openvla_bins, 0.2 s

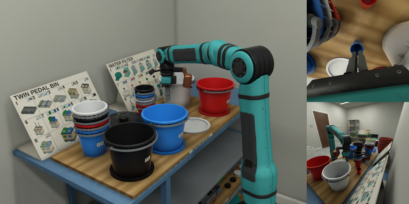R 75 -23 1677, 5 93 37, 16 -37 92, 5. Camera 722, -4 -93 -37

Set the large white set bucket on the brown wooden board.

124 104 130 122 80 110 70
